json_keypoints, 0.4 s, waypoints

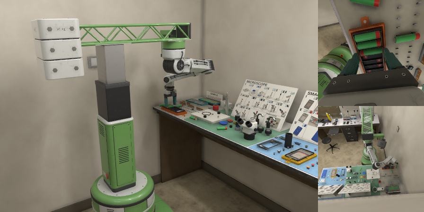R 558 400 47, 0 0 -100, 100 2 0, 72. Base. Camera -643 -1448 671, 49 83 -28, 86 -51 -3
{"arm": {"points": [558.6, 400.3, 167.1, 512.5, 398.7, 47.2, 604.4, 400.9, 47.0]}, "base": [0.0, 0.0, 0.000]}

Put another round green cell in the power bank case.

{"arm": {"points": [563.5, 328.9, 184.1, 514.8, 340.9, 64.3, 606.7, 304.1, 64.2]}, "base": [0.3, 0.1, 0.000]}
